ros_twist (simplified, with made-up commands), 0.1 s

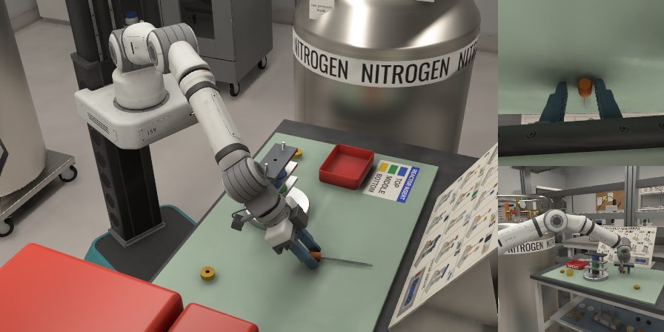R 861 -84 26, 45 38 -81, -64 77 1, 34. Base. Camera 1519 -741 900, -65 50 -57, 64 77 -5

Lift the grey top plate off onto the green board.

twist: {linear: {x: -0.025, y: -0.020, z: 0.052}, angular: {x: -0.06, y: -0.02, z: 0.00}}
gripper: {position: 0.034}
cmd_vel: {linear: {x: 0.000, y: 0.000}, angular: {z: 0.00}}
